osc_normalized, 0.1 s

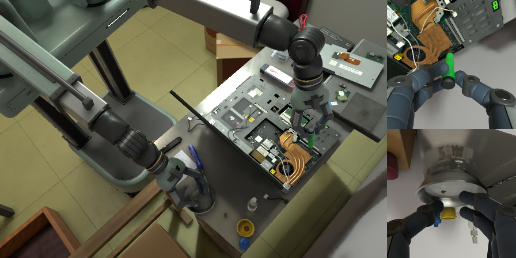R 681 -124 37, 70 10 -71, -15 99 -1, 20, tips 0 -19 146, 12 18 147, -12 18 147. L 837 177 136, 39 -15 -91, 66 73 16, 6, tips 0 11 145, 12 -11 146, -12 -13 146. Camera 864 -259 828, -36 32 -87, 78 62 -10

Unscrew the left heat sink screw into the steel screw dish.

[0.000, 0.000, 0.000, 0.000, 0.000, 0.000, 0.69, 0.000, 0.000, 0.000, 0.000, 0.000, 0.000, 0.000, 0.000, 0.000, -0.003, -0.005, 0.003, -0.081, -0.003, 0.314, 1.00, 0.000, 0.000, 0.000, 0.000, 0.000, 0.000, 0.000, 0.000, 0.000]
